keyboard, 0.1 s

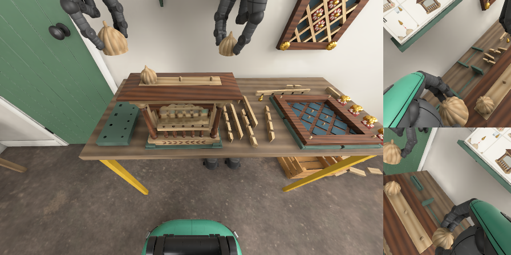R 79 94 302, -14 99 -2, -50 -6 86, 31, tips 14 23 124, 23 69 125, 7 70 126, -10 43 56, -22 42 50. L -166 84 307, 15 99 -1, -35 4 -94, 45, tips 15 -15 124, 24 -75 126, 6 -75 126, -10 -43 56, -22 -42 51. Base. Head 0 38. Camera 423, 0 78 63, 100 0 0

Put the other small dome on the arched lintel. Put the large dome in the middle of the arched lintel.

R> x15 L> x15 B -1 6 0.0
